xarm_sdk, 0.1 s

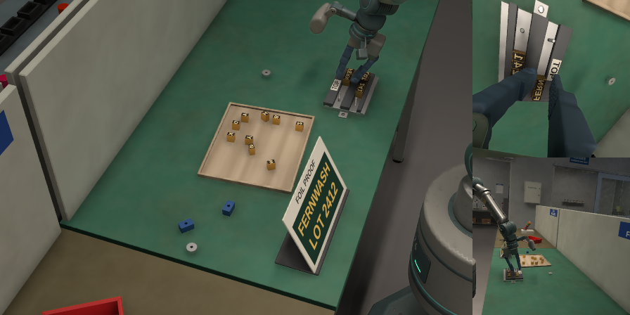R 326 -435 60, 27 -9 -96, 90 -33 28, 26. Base. Camera 547 1064 1225, 3 -71 -70, -100 -2 -3
arm.set_servo_cartesian([326.0, -435.0, 60.0, 163.6, -0.2, 69.8])
arm.set_gripper_position(242)
base.move(0.0, 0.0, 0.0)

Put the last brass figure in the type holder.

arm.set_servo_cartesian([343.6, -413.3, 78.7, 163.6, -0.3, 70.3])
arm.set_gripper_position(243)
